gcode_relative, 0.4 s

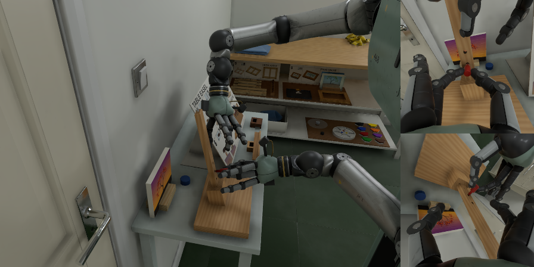R 496 -60 200, -9 55 -83, -60 63 49, 89, tips 0 -54 145, 23 102 129, 0 52 147, -23 102 129. L 457 -8 146, 97 3 -23, -3 -96 -26, 9, tips 0 15 144, 23 -84 143, 0 -12 146, -23 -82 144. Base. Camera 409 691 727, 16 -83 -54, -98 -19 0

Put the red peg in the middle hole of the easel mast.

T1 G91 G1 X0.0 Y0.0 Z0.0 A0.0 B0.0 C0.0 S89.7
T2 G91 G1 X2.8 Y0.8 Z-1.3 A0.0 B-0.4 C0.0 S0.0
